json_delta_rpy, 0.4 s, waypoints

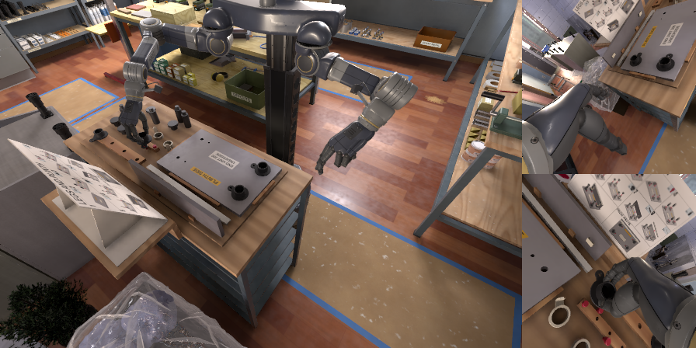R 548 -306 974, 0 0 -100, 98 19 0, 31, tips 15 23 124, 24 68 125, 5 70 125, -10 43 56, -22 41 51. L 449 440 1068, 0 0 -100, -79 62 0, 96, tips 15 12 123, 23 -106 124, 6 -106 125, -10 -40 66, -22 -39 60. Base. Camera 1001 509 1605, -57 -34 -75, -48 88 -4

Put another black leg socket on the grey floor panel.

{"right": {"position": {"x": -16.5, "y": 96.4, "z": -5.2}, "rotation": {"roll": 0.0, "pitch": 0.1, "yaw": 26.4}, "grip": 0.18, "thumb": {"thumb_x": 4.0, "thumb_y": 43.0, "thumb_z": -19.0}, "index": {"index_x": -3.2, "index_y": -23.0, "index_z": -8.3}, "middle": {"middle_x": -0.6, "middle_y": -21.7, "middle_z": -9.1}, "ring": {"ring_x": -0.1, "ring_y": 0.3, "ring_z": -0.4}, "little": {"little_x": 0.7, "little_y": -0.9, "little_z": 0.8}}, "left": {"position": {"x": -0.1, "y": -0.2, "z": 0.2}, "thumb": {"thumb_x": -0.1, "thumb_y": -0.3, "thumb_z": 0.1}, "index": {"index_x": -0.1, "index_y": -0.1, "index_z": 0.0}, "ring": {"ring_x": 0.0, "ring_y": -0.2, "ring_z": 0.2}, "little": {"little_x": 0.9, "little_y": 0.6, "little_z": -0.4}}, "base": {"forward": -0.2, "left": 0.0, "turn_left": 0.0}}
